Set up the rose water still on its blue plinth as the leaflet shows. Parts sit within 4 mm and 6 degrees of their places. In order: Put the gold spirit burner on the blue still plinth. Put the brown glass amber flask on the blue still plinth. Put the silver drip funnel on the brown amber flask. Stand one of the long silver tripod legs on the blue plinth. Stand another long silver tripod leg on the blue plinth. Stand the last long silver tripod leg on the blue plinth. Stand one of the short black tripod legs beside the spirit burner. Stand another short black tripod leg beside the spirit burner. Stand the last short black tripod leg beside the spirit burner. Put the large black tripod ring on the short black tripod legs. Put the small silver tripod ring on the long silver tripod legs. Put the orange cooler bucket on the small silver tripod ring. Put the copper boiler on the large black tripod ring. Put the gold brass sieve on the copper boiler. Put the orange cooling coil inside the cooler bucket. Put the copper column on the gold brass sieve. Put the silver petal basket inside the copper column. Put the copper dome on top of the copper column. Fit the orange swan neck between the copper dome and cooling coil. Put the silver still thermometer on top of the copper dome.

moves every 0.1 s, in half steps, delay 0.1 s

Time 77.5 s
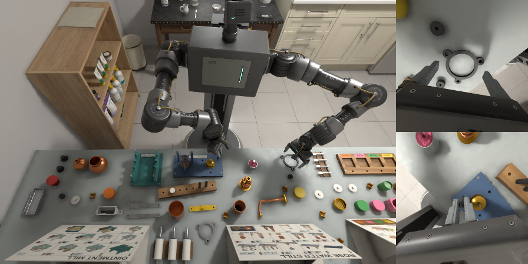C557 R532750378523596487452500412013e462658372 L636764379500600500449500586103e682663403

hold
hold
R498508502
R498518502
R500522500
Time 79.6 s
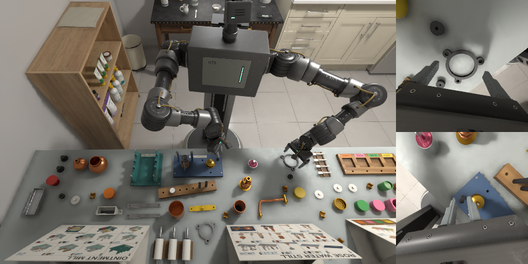C557 R531748378522597487452500413025e462656372 L636764379500600500449500586103e682663403

R467458427508506513503
R459478410510508515500
R457484406508508513500
R455488408508508513500
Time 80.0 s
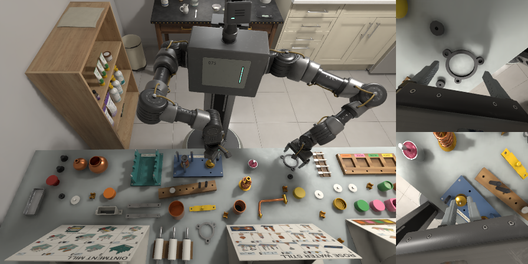C557 R525738364513599492448501415025e460646373 L636764379500600500449500586103e682663403

R455490408508508513500
R464502419506506513500e531494498
R468516433505506511500e537502497
R481524459503504508500e531512496
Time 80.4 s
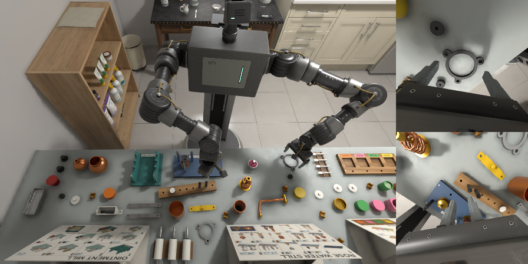C557 R516737344503600499443501418028e464644373 L636764379500600500449500586103e682663403

R490526481
R497518496500502502500
hold
hold
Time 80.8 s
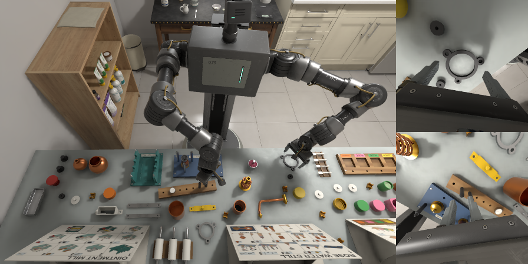C557 R514742340500600500441500419028e468647372 L636764379500600500449500586103e682663403

hold
hold
R500520500
R500540500
R500552502
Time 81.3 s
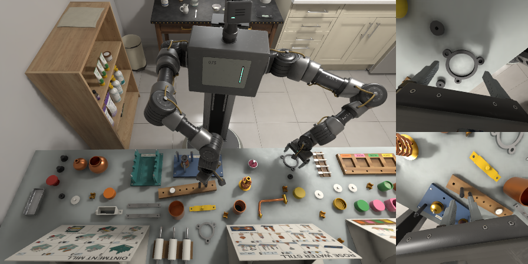C557 R514743340500600500441500419028e468648372 L636764379500600500449500586103e682663403

R498550500
R500540500
R500528500
R500514502
